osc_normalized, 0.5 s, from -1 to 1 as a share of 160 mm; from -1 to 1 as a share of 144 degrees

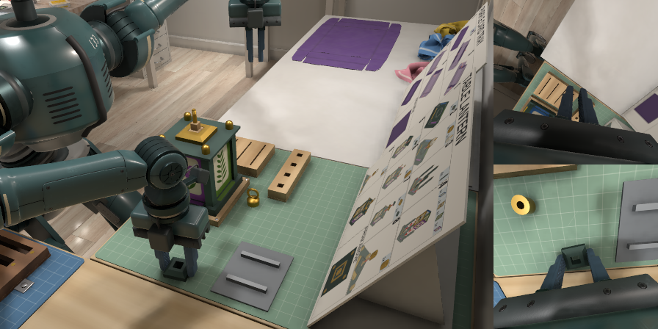R 437 -189 14, 0 0 -100, 99 13 0, 39. L 381 283 201, 0 0 -100, 91 42 0, 11. Base. Camera 761 -589 563, -35 74 -57, 91 41 -3

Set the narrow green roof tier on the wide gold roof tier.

[-0.030, 0.114, 0.515, -0.002, 0.002, -0.005, 0.40, 0.000, 0.000, 0.000, 0.000, 0.000, 0.000, 0.80, 0.000, 0.000, 0.000]
